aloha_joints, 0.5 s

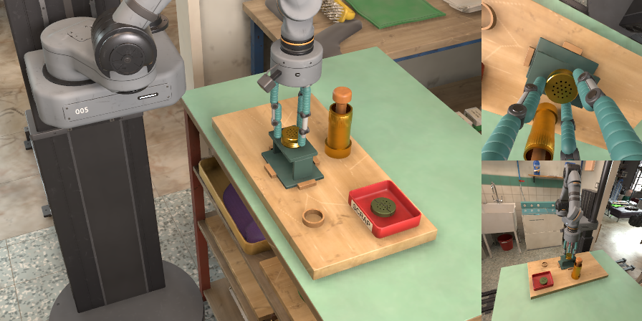R joints -25 -59 32 119 -8 34 -84, 237 386 126, -1 -1 -100, -37 -93 1, 48. Torso joints 803. Base. Camera 1286 -114 962, -74 27 -62, 36 93 -2
[-0.429, -1.029, 0.550, 2.081, -0.139, 0.599, -1.469, 0.38, 0.803, 0.000, 0.000, 0.000]

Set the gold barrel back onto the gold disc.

[-0.431, -1.034, 0.550, 2.088, -0.153, 0.588, -1.443, 0.53, 0.803, 0.000, 0.000, 0.000]
